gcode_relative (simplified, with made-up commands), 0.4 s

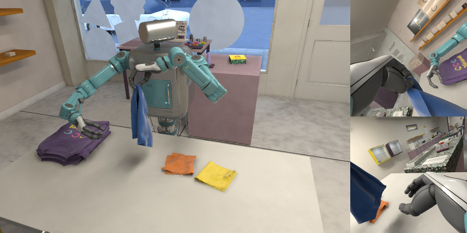R 610 -91 985, -33 85 -42, 93 36 0, 30, tips 15 25 124, 21 69 125, 4 70 125. L 544 91 1210, 25 -41 -88, -38 79 -48, 0, tips 16 -46 121, 21 -58 125, 4 -53 123. Base. Camera 1458 607 1618, -82 -31 -48, -33 94 -4

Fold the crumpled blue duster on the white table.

T1 G91 G1 X1.7 Y5.7 Z-0.1 A-0.2 B-0.1 C3.2 S30.2
T2 G91 G1 X-15.0 Y-3.0 Z-5.3 A-0.2 B2.1 C-11.1 S0.0
